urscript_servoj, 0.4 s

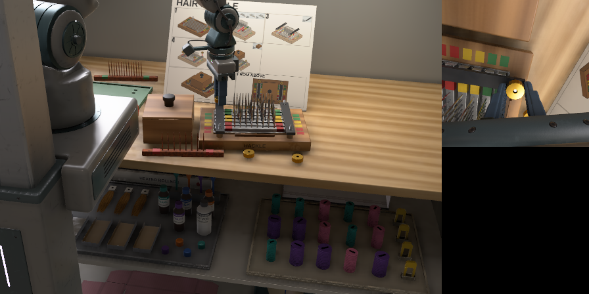R joints 14 53 -20 101 32 31 10, 512 -250 67, 0 0 -100, 90 43 0, 26. Torso joints 584. Base. Camera -883 -466 716, 86 13 -49, 16 -99 2
servoj([0.2453, 0.9282, -0.3479, 1.7687, 0.5588, 0.5388, 0.1728])
rq_move(195)
set_torso([0.584])
set_base([0.000, 0.000, 0.0000])

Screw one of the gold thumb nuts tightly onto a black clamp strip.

servoj([0.0922, 0.9912, -0.5603, 1.7661, 0.8343, 0.6459, 0.9677])
rq_move(255)
set_base([0.000, 0.000, 0.0002])
